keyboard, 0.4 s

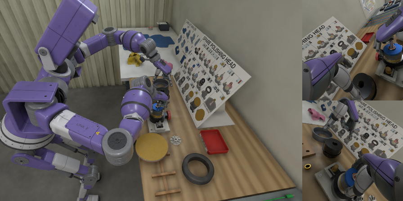R 54 617 664, 0 100 0, 87 0 49, 51, tips 15 10 125, 24 76 125, 6 76 125, -10 42 56. L 85 568 835, 0 100 0, -93 0 36, 67, tips 15 10 124, 15 -100 125, 6 -43 74, -10 -40 66. Base. Camera 703, 2 65 76, 100 -3 0

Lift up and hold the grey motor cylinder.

R> r29 x15 L> a6 f2 s21 e4 x22 thumb 0 -7 1 index 1 16 -15
